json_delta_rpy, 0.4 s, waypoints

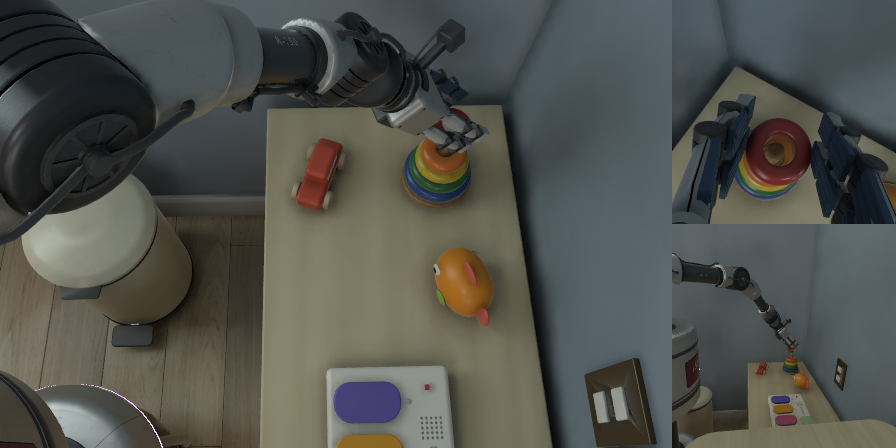R 630 480 185, 63 19 -75, 30 -95 0, 56. Camera 450 51 879, 2 37 -93, 100 -2 1

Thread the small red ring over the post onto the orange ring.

{"arm": {"position": {"x": 3.1, "y": 0.1, "z": -33.0}, "rotation": {"roll": 0.1, "pitch": -0.1, "yaw": 0.5}, "grip": 0.35}}
